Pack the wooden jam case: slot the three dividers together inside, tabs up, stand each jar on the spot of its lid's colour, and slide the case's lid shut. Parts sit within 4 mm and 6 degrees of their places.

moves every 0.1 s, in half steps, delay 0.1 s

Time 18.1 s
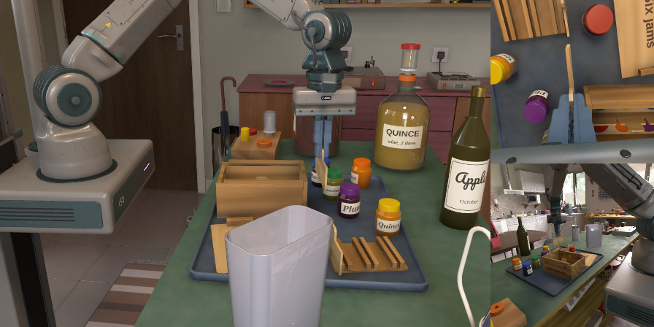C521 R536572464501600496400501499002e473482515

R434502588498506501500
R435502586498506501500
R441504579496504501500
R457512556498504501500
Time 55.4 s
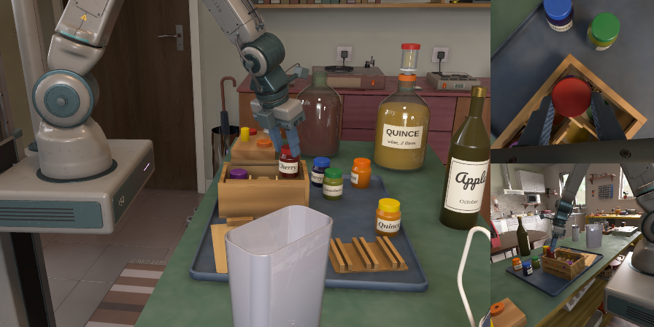C521 R526583495526594522567499426039e454463489

R498554501
R497538499
R499524498
R500516500
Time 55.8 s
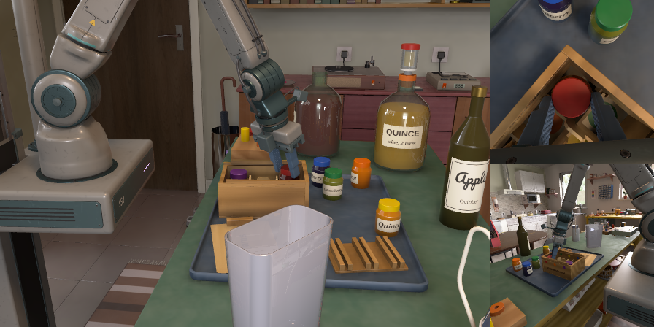C521 R526594495527594522567499426039e462467486

R500512500
hold
hold
hold
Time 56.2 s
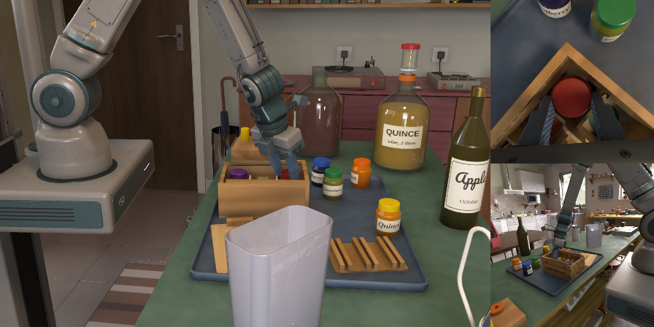C521 R526596495527594522567498426039e464468484

hold
R500504500501500502510
R500504500501500502506
hold
hold
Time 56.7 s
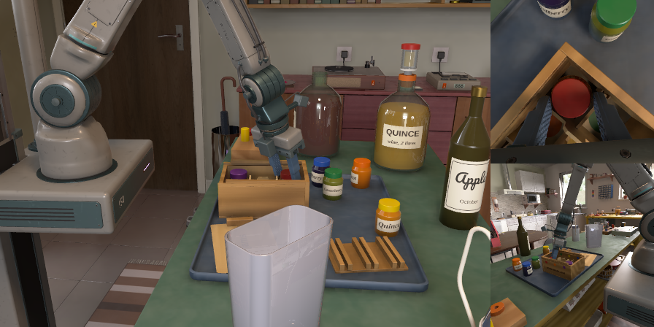C521 R526596495526594523567499426045e464468485

R498496501
R500484500
R500470500
R500458500
R511456506501500497511
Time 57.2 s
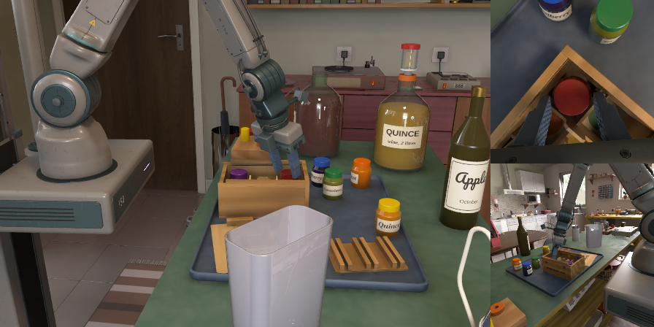C521 R526593495526594523567499426045e461467486

R534462515504500494500
R560478528506502493500
R582494539507504491500e530518516
R595504544510504487500e543528515
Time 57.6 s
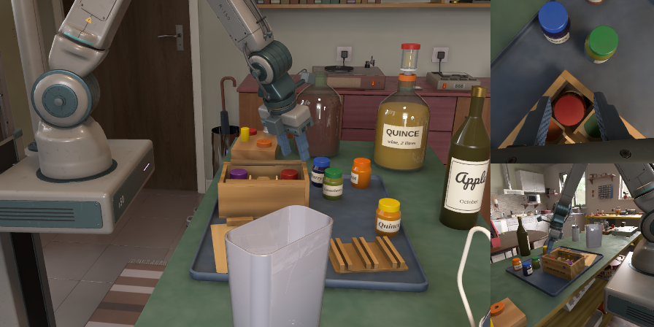C521 R533584498529592525567499426045e459465488

R597506545510504487500e545532510
R597506545510506487500e546534508
R600506546510506487500e546536508
R597506543510506487500e546538508
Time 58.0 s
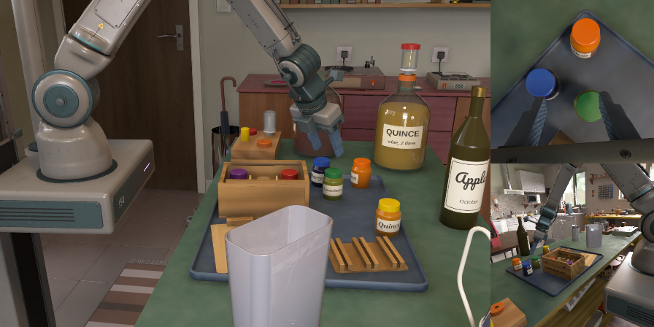C521 R553584508538588530564499423056e469472491

R590508542510504487500e542540507
R569514533509504490500
R542524518
R517524506
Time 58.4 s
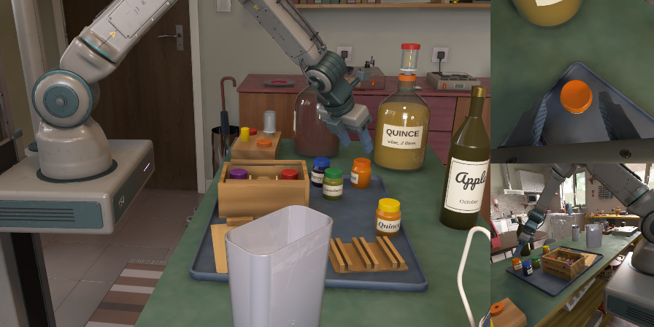C521 R572586517545582534562499421056e479482493

hold
hold
hold
hold
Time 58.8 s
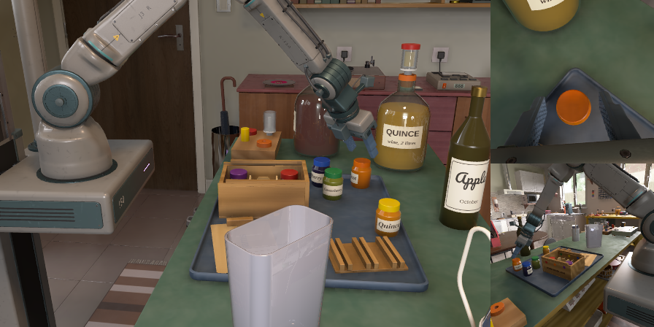C521 R574589518546582535561499421056e482484492

R501514502
R501524502499500498500
R501530502
R500528500
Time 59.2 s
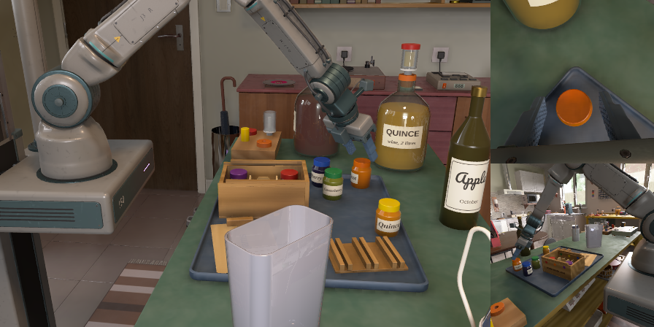C521 R574592518547582534561498421056e483485492

R500524500
R500516500
R500508500
hold
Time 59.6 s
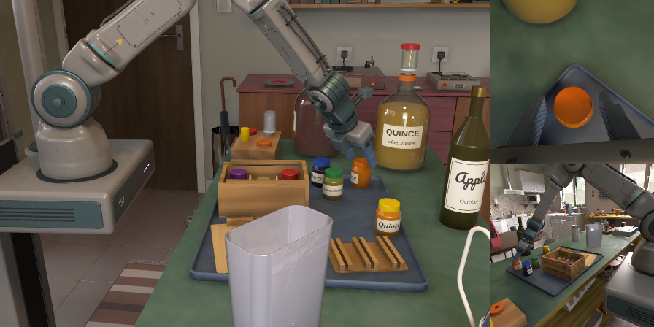C521 R574596518547581534561498421056e485488490

hold
R499504498500500500460
R499504498500500500460
R500502500502500499460
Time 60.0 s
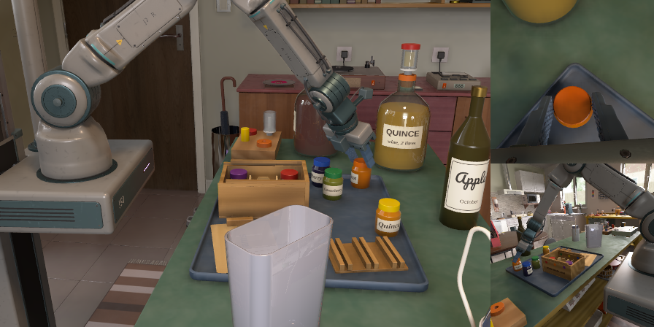C521 R575596518547581534561498421040e485488490

hold
hold
R498494501
R498482501
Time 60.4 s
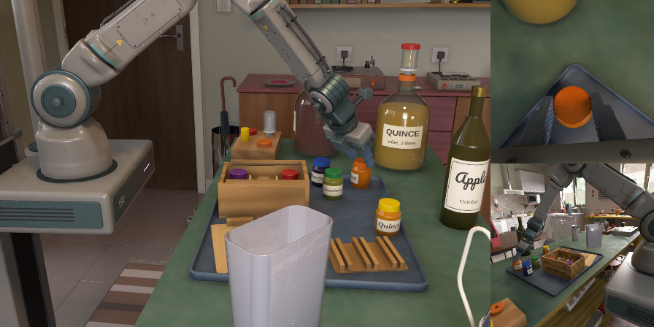C521 R574596518547581535561499421039e485488489

R500464500
R499450498
R492428497500496500500
R483412494500492500500
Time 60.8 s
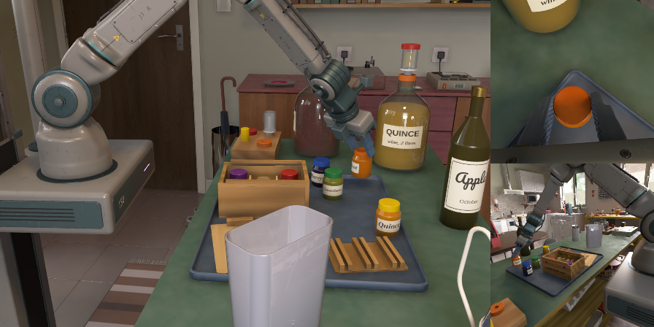C521 R574587518547581535561499421039e482484491

R458416486500484500500
R434434481500474500500e438444484
R418460472500468500500
R409484471500464500500
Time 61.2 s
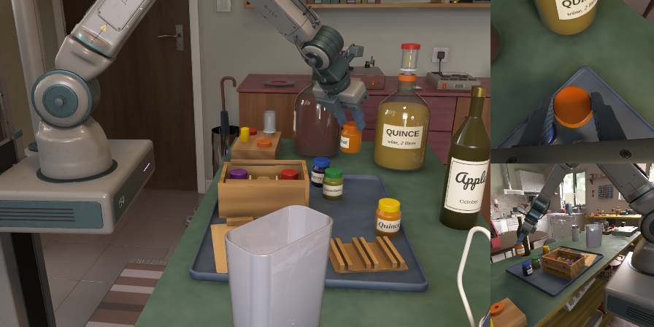C521 R561570514540581542574498433039e468471489

R407500470500462500500
R407504470500462500500
R405502471500462500500
R404502469501460502500
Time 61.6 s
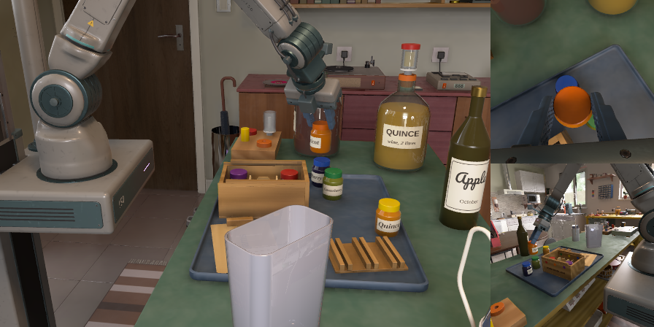C521 R544569508529582550588498453039e461467482

R403504467501460502500
R406504468500462500500
R410504469500464500500
R418504472500468500500
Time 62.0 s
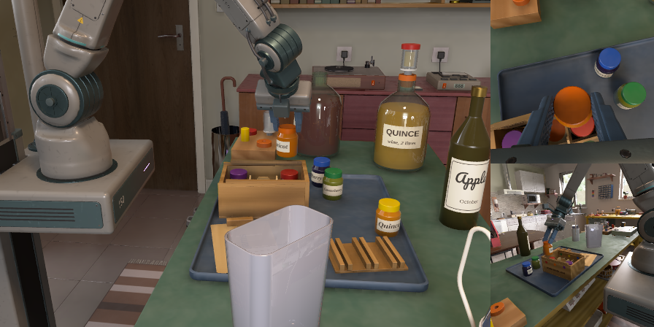C521 R523570502513582556598498479039e454463478

R441514480500476500500
R465520488500484500500
R485516495
hold
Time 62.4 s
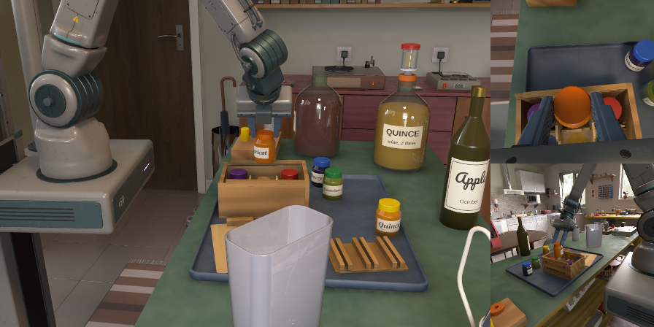C521 R512572498504582557600499494039e451461476

R500502500
hold
hold
hold
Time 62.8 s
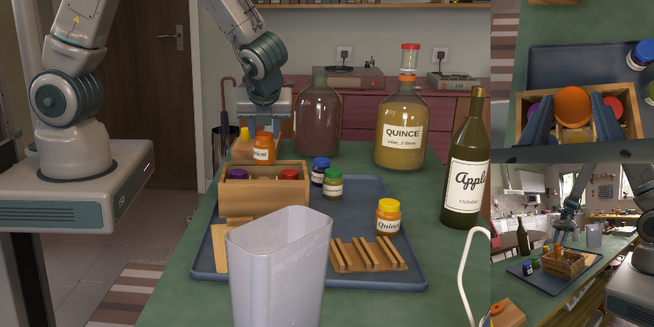C521 R512573498504582557600499495039e451462475

R499508498498500501500
R499518498
R499532498498500501500
R499546498e524512501
R500558500
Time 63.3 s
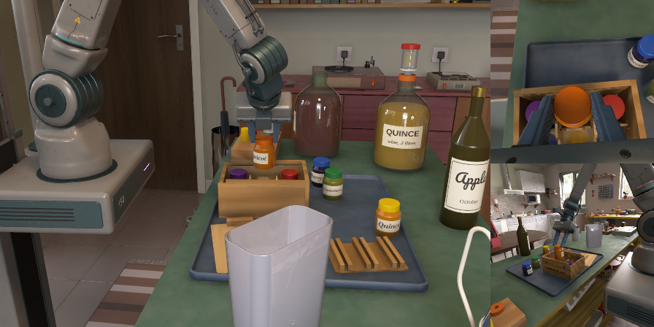C521 R512576497504583556600499495039e454463475

R500566500
R500564500
R499554498
R497538499
